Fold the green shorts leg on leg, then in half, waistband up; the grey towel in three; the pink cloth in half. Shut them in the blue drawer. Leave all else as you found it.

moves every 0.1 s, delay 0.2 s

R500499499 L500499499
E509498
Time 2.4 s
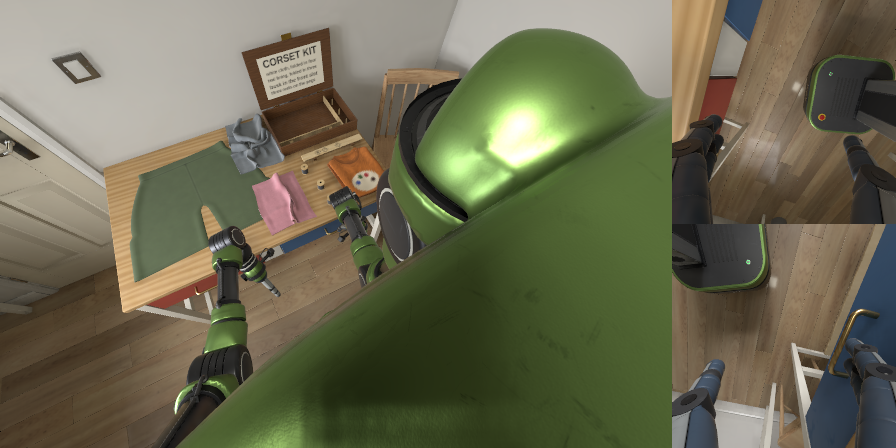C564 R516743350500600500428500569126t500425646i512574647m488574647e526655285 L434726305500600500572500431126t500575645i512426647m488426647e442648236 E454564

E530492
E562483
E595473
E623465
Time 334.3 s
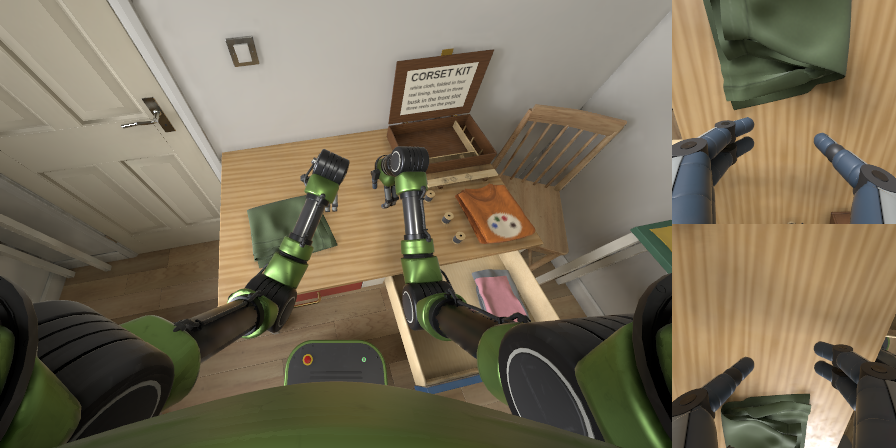C560 R534677378499600500540500409065t500459645i512540646m488541646e543649282 L491677375499600500492500600065t500542645i512460646m488460646e453647282 E500560

B500556543
B500549538
B501539530
B501525520
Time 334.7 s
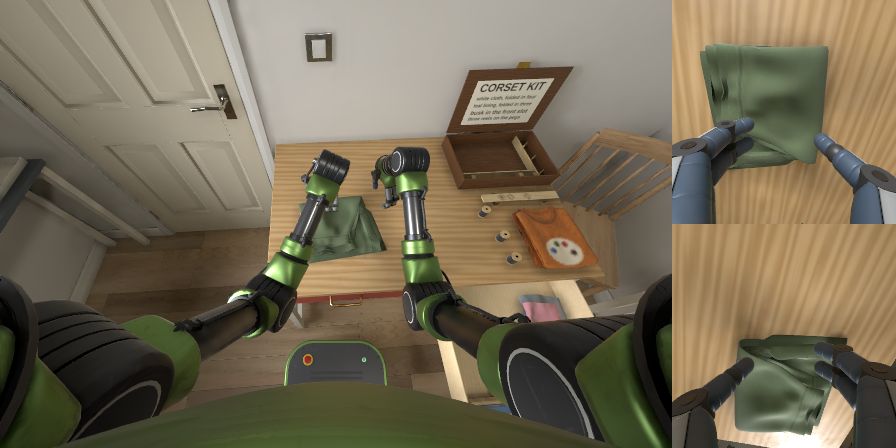C560 R537677378500600499540500409065t500459645i512540646m488540646e551649280 L494677374500600500492500600065t500542645i512460646m488460646e462647281 E500560

B500510509
hold
hold
hold
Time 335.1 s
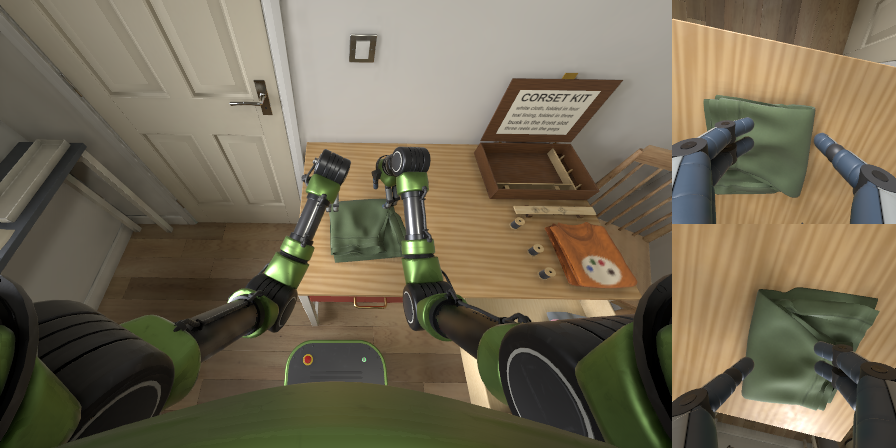C560 R538677378500600499540499409065t500459645i512540646m488540646e553649280 L495677375500600500492500600065t500542645i512460646m488460646e463647282 E500560

hold
hold
hold
hold
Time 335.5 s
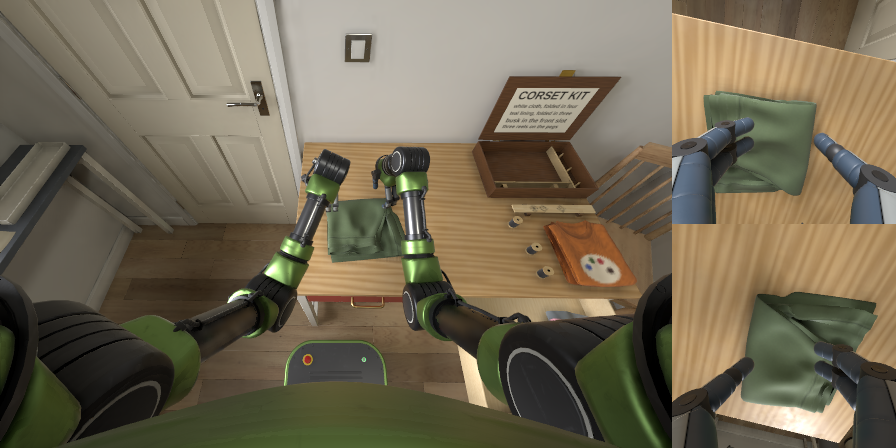C560 R536677378499600500540500409065t500459645i512540646m488540646e549649281 L493677375499600500492500600065t500542645i512460646m488460646e459647282 E500560

hold
hold
hold
hold
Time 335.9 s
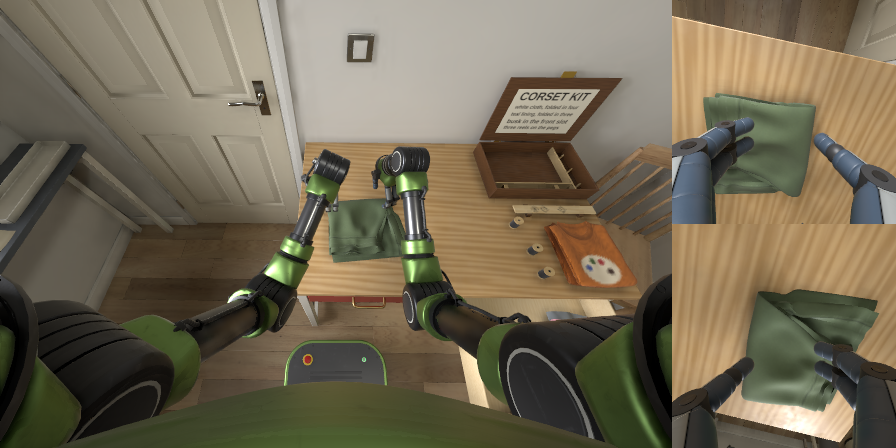C560 R536677378500600500540500409065t500459645i512540646m488540646e550649281 L494677375500600500492500600065t500542645i512460646m488460646e461647282 E500560

hold
R499501503499500499500m500499500 L500502503498500500500t500497500i500502500m500502500
R499504508497501498500 L502504508496500499500t500494500i500505500m500505500
R499509515494502497500 L504509515493500499500t500498500i500502500m500502500
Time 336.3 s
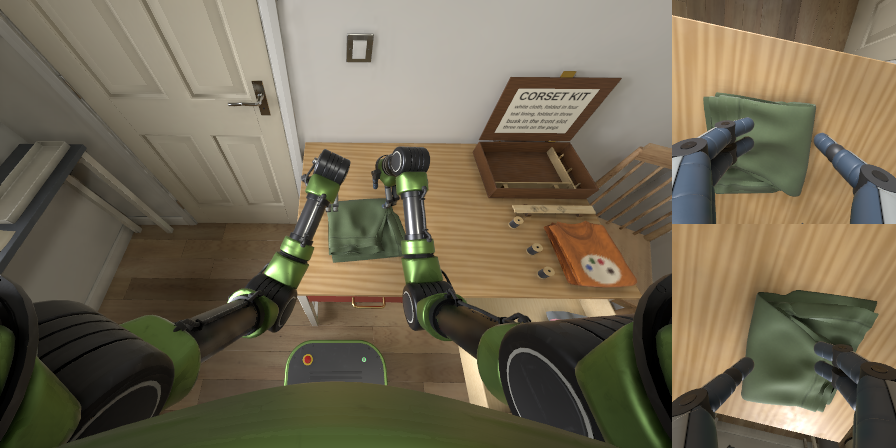C560 R536677378499600500540500409065t500459645i512540646m488540646e550649281 L493677375499600500492500600065t500542645i512460646m488460646e460647282 E500560

R499513519492502497500 L505513519492499499500t500501500i500500501m500499500
R498516521492502496500 L506516521491499499500i500498500m500498500
R498518521492502496500 L506518521491499499500
R498520518493502497500 L505520518492500499500
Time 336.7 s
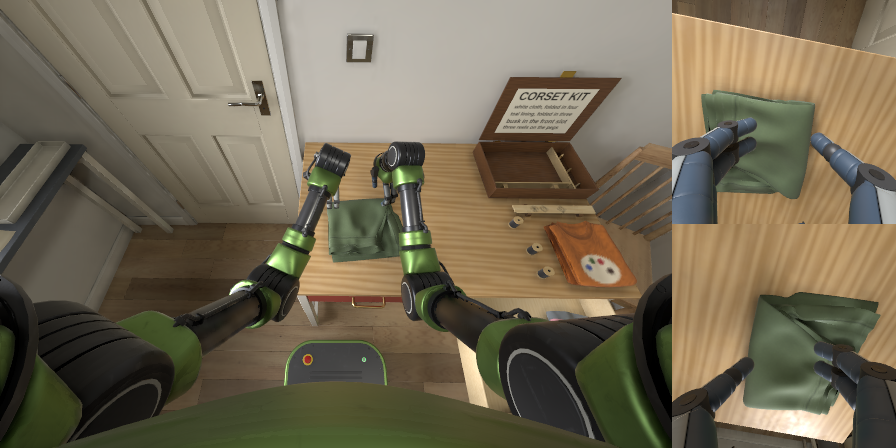C560 R536679382502600495539495408065t500459645i512540646m488540646e549646287 L494679378500600495492505600058t500538645i512463646m488463646e462643288 E500560

R499522515494502497500 L504522515493500499500
R499524511 L503525510495500499500
R499526507498501498500 L502526506
R500527503 L501527503
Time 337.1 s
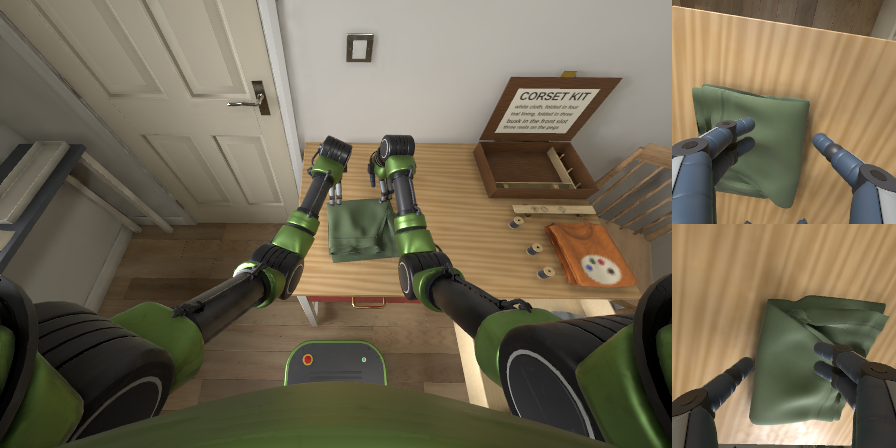C560 R536687389506599484536483408065t500459645i512540646m488540646e547640296 L497687385501598483491517598062t500540645i512461646m488461646e465636297 E500560

R500526500 L500527500
R500523499 L499523499
R500518498 L499518499
R500511499 L499510499
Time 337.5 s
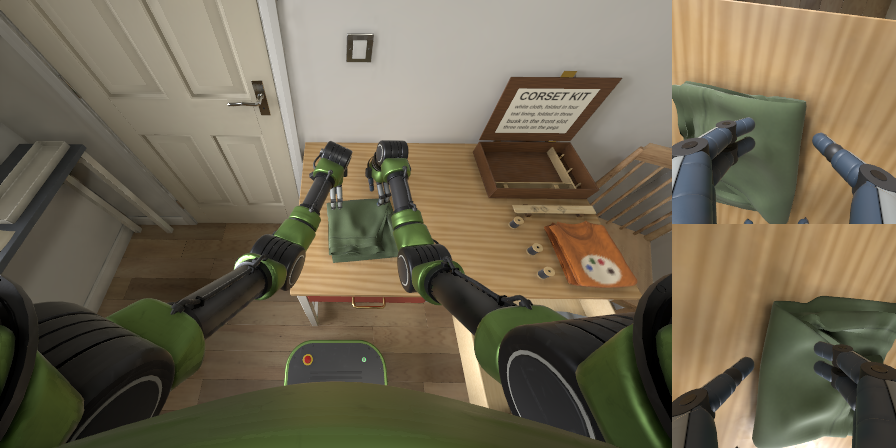C560 R536695391507598482535480408065t500459645i512540646m488540646e547639298 L497695387502598480491520598062t500540645i512461646m488461646e465634300 E500560

hold
hold
hold
hold
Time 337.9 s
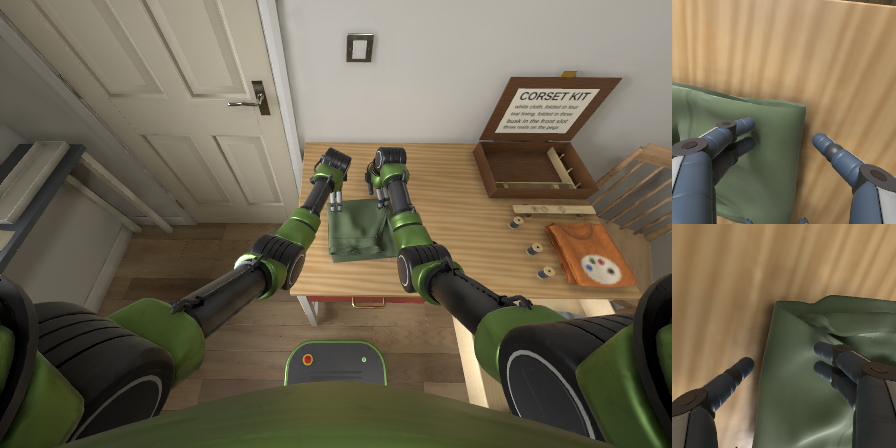C560 R536701391507598482535481408065t500459645i512540646m488540646e547639298 L497701387502598480491520598062t500540645i512461646m488461646e465634301 E500560

hold
L500500499
R499499499
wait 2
R499498498
hold
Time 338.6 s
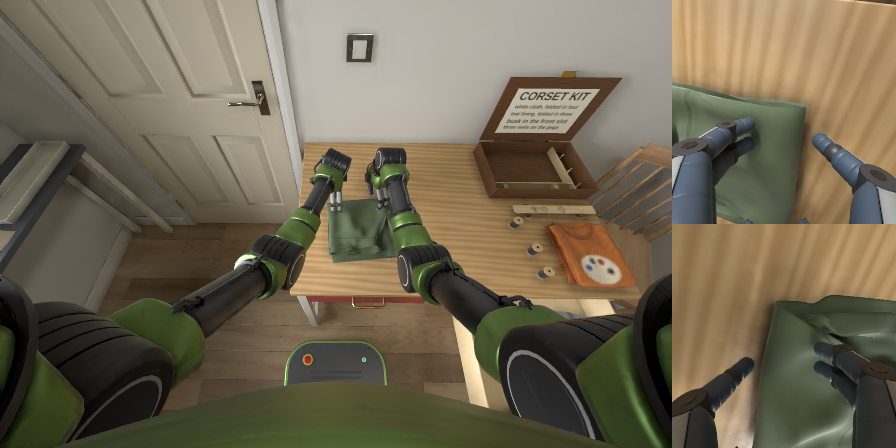C560 R536701391507598482535481408065t500459645i512540646m488540646e547639298 L497701387502598480491520598062t500540645i512461646m488461646e465634301 E500560

hold
R500499499
R500500499
R500501499 L499501498
R500503499 L499502498
R500503498 L500504498
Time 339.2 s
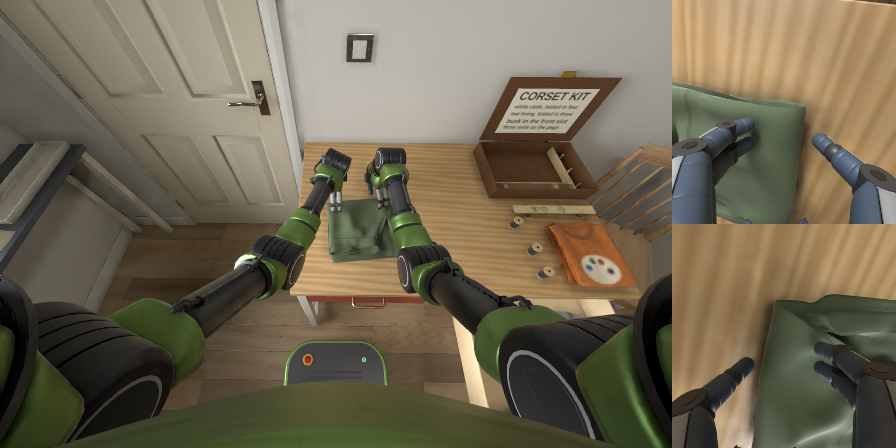C560 R536701391507598482535481408065t500459645i512540646m488540646e547639298 L497701387502598480491520598062t500540645i512461646m488461646e466634301 E500560

R500503498 L500504498
R500503498 L500503498
R500504498 L500503498
R500504498 L499503498
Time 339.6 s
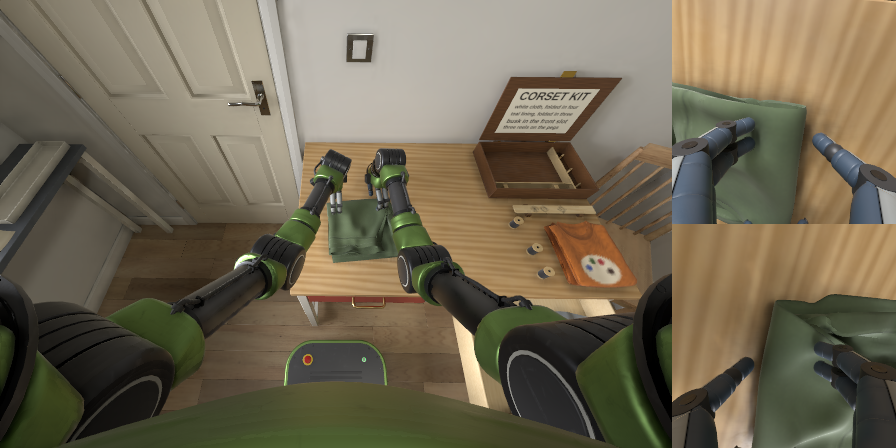C560 R536702391507598482535481408065t500459645i512540646m488540646e547639298 L497703387502598480491520598062t500540645i512461646m488461646e466634300 E500560

R500503498 L499504498
R500503498 L499503498
R500503498 L500504498
R500503498 L500503498
